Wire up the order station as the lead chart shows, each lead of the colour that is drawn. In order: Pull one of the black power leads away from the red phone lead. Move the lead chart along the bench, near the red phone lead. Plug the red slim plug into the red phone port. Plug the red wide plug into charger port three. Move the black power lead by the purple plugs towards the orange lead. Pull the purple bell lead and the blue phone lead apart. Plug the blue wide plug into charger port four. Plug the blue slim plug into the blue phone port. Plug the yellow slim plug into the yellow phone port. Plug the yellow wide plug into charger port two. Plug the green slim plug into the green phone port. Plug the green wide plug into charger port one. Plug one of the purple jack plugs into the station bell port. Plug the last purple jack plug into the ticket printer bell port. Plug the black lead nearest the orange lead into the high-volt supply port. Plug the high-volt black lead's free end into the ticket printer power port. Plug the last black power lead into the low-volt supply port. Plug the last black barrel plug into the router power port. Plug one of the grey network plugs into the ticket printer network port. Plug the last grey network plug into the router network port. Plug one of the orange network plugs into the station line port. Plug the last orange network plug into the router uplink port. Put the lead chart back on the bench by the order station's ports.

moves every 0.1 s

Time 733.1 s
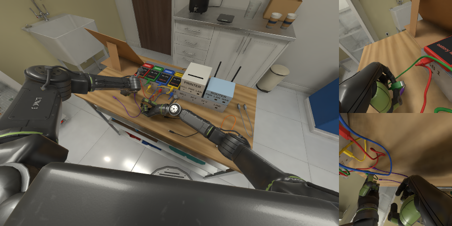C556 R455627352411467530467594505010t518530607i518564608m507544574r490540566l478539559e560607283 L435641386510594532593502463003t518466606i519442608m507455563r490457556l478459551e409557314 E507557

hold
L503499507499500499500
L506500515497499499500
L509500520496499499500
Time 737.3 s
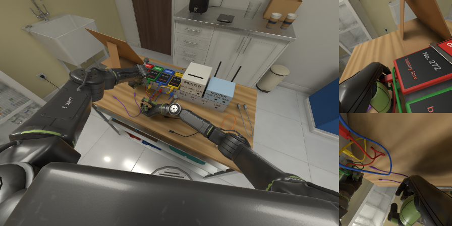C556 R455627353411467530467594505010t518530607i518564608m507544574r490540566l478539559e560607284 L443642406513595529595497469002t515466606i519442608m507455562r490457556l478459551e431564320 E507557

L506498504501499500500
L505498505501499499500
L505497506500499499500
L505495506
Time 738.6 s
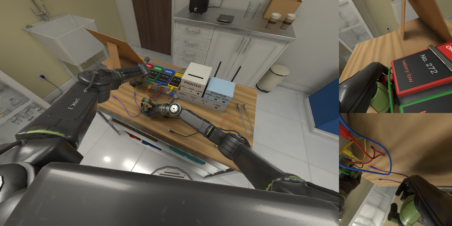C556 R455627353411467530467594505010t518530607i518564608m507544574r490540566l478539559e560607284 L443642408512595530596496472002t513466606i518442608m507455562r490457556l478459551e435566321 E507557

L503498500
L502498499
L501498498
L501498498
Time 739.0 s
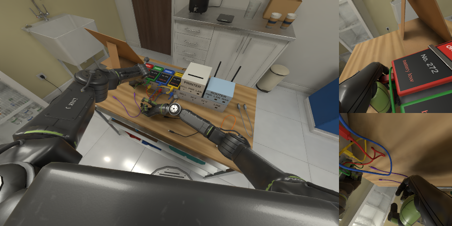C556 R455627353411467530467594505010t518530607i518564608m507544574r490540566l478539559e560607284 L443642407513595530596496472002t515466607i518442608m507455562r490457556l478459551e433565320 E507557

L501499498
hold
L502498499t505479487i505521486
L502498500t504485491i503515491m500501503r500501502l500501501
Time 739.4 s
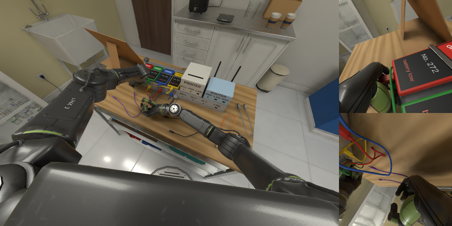C556 R455627353411467530467594505010t518530607i518564608m507544574r490540566l478539559e560607284 L443642407513595530596496472002t515466607i518442608m507455562r490457556l478459551e432565320 E507557

Lt503497497i501502497m500502507r500501503l501502505
Lt502506501i499492499m500500508r500502508l501503506
Lt502508502i498491500m500499507r500501505l501501506
Lt502509502i498491500m500500506l500500504
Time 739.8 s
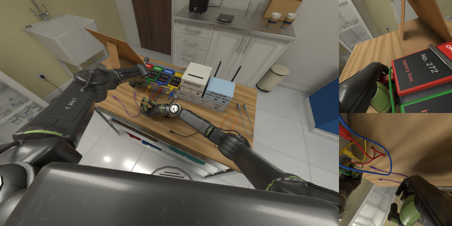C556 R455627352411467530467594505010t518530607i518564608m507544574r490540566l478539559e560607284 L443642407513595530596496472010t517471607i518436607m507456571r490459563l479461557e433565320 E507557

Lt501504499i499496500r500500502l500500503
Li500499500r500500502
L500498497i500501500r500500502
L498497494r500500502
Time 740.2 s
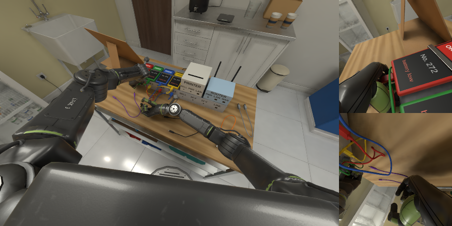C556 R455627352411467530467594505010t518530607i518564608m507544574r490540566l478539559e560607283 L443642407513595530596496472015t518475606i517432608m507457575r490459565l479461560e432565320 E507557

L496495489t500499499i500501500
L494493486
L494493485t500499500
L493491482e480488497
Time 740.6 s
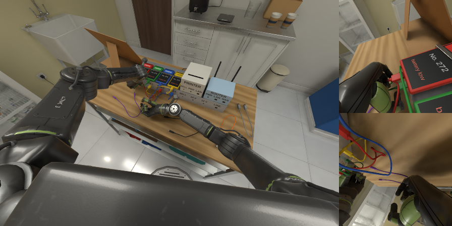C556 R455627352411467530467594505010t518530607i518564608m507544574r490540566l478539559e560607283 L441640402513595530596496472014t518474606i517433608m507457575r490459566l479461560e424562319 E507557

L493487479e478483496
L494485482e481486496
L496487487
L498492493
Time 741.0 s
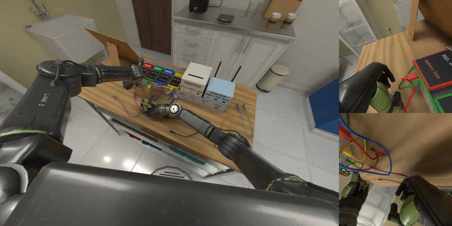C556 R455627352411467530467594505010t518530607i518564608m507544574r490540566l478539559e560607284 L438635395513594530596496472014t518474606i517433608m507457575r490459566l479461560e416555317 E507557

L500496497
hold
hold
hold
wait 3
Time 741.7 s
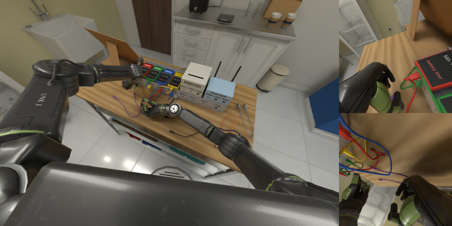C556 R455627352411467530467594505010t518530607i518564608m507544574r490540566l478539559e560607284 L438634395513595530596496472014t518474606i517433608m507457575r490459566l479461560e415555317 E507557

hold
R508494492 L500492496
R517490485501500500500e526496499 L499485493
R524486482503500498500e536491500 L498481491
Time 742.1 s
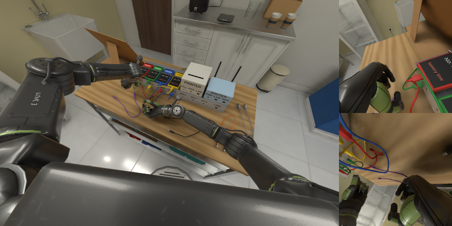C556 R460624348410467530467594505010t518530607i518564608m507544574r490540566l478539559e566607283 L437631393513595530596496472014t518474606i517433608m507457575r490459566l479461560e413553316 E507557

R529481481505499495500e540486501 L498481490
R536476483509499491500e545481501 L497480491499500499500
R542472484513499488500 L496479490t500498500
R545471483514498486500 L496478487499502499500t500495499i501504499m500500499r500500499l500499499
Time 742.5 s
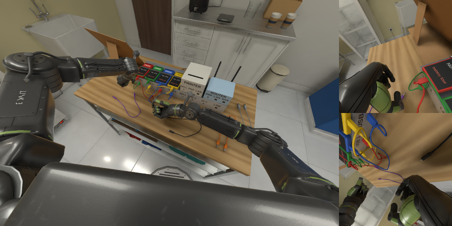C556 R476615342406476525481596519010t518530607i518564608m507544574r490540566l478539559e585599283 L435622389514595529596495471013t518473606i517433608m507457575r490459566l479461560e407548314 E507557

R547472482514498485500 L495477485498504498500t500497500i500503500r500501500l500499500
R548476482515497484500 L494476482496505496500t500495498i501506498m500500498r500500499l500500499
R550481482515497483500e543471484 L494475480496506495500t500500501i500500501m500500501r500500501l501500500
R551487482515497482500e542468481 L493476478495508494500t500497499i501504499m500500499r500500499l501500499
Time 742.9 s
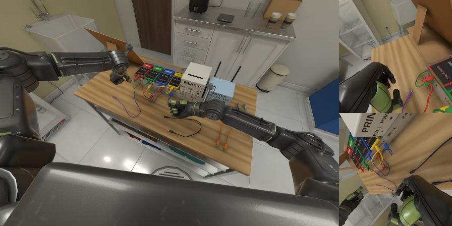C556 R497606334402496519503592539010t518530607i518564608m507544574r490540566l478539559e604589276 L433612381522595523592488464007t518469606i518437607m507457574r490460566l479461559e397543307 E507557

R551492482514496481500 L492477475495510494500t500502501i500498501m500500501r500500501l500500501
R552495482513496480500 L491482472496511494500e472490473
R552497481513496480500 L490488469496512493500e471496470
R551497481512495480500 L490492467497512494500e471502467
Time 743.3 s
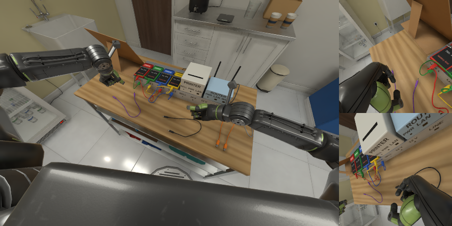C556 R519606327403521515526578557010t518530607i518564608m507544574r490540566l478539559e620576265 L429606369534593513583477450009t518470606i518436608m507457574r490460566l478461560e384540295 E507557

R552497482511495479500 L489495466499513495500e473505465
R552497481510495478500 L490498465500513495500e475507463
R551496481510495478500 L490498465502513496500
R550497481509495478500 L490498465503513498500
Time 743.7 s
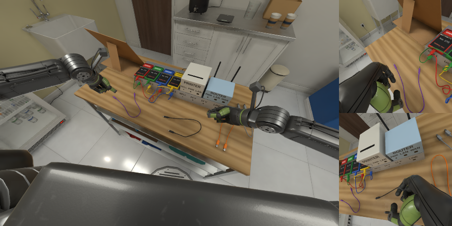C556 R542606319414549514543557570010t518530607i518564608m507544574r490540566l478539559e630562248 L425605354541591507570473434009t518470606i518436608m507457574r490460566l478461560e373543279 E507557

R550496481507495478500 L490498465504513500500
R550495481506495478500 L491496466505514502500
R550495481506495478500 L491496465505514503500
R549494481505495477500 L491496465506514504500
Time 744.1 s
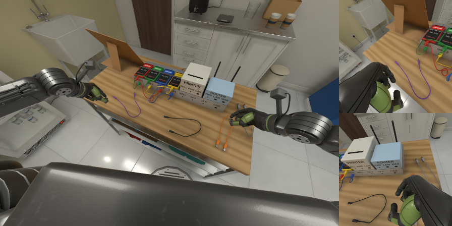C556 R565605312433573514553533578010t518530607i518564608m507544574r490540566l478539559e633550230 L421604339539592506556481419009t518470606i518436608m507457574r490460566l478461560e367548259 E507557

R548493482504495477500 L491495466506514505500
R548492482503495477500 L492493468506513507500e498515455
R548491482502495478500 L493492472505511507500e501515461
R544491483501495479500 L495493477504510506500
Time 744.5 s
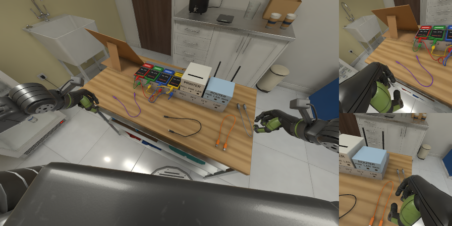C556 R587601304460591513554511583010t518530607i518564608m507544574r490540566l478539559e630539214 L417601326530595507541494409009t518470606i518436608m507457574r490460566l478461560e365553240 E507557

R539492485501496481500 L495494480503509506500
R530494490501497486500e491490480 L496495484503507505500
R520496494501498491500 L497496489502505503500
R510498497500500495500 L499498495501503502500
